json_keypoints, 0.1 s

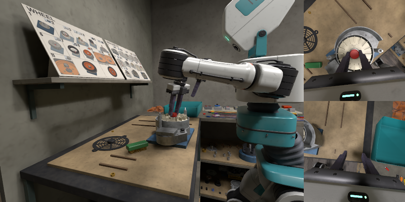R 428 -320 1064, 38 5 -93, 14 -99 0, 60. L 446 57 992, 25 -11 -96, -41 -91 0, 36. Base. Camera 154 806 1153, 50 -86 -11, -87 -50 -3
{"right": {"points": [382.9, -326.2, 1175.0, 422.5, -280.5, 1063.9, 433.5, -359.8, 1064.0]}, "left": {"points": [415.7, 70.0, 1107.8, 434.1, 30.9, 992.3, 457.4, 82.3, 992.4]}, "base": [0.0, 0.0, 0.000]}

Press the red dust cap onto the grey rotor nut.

{"right": {"points": [382.8, -326.4, 1175.1, 422.5, -280.7, 1064.0, 433.4, -360.0, 1064.1]}, "left": {"points": [415.8, 70.0, 1096.3, 436.0, 35.2, 980.9, 455.3, 77.7, 980.9]}}
